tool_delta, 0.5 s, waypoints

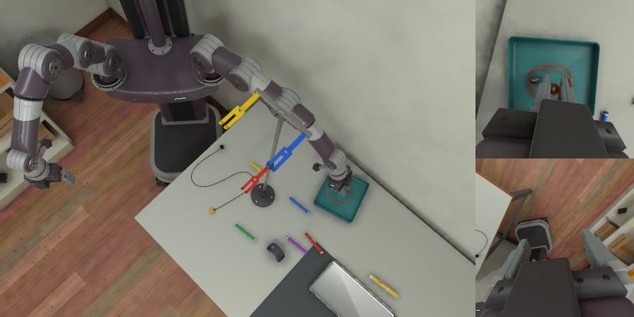R -602 1284 372, 0 100 0, -100 0 -5, 94. L 421 1541 415, 35 90 -27, -60 -1 -80, 18. Base. Camera 1605, 0 94 33, 100 0 0

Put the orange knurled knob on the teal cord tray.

R500500500500500500500 L496510511500500500482 B500501499
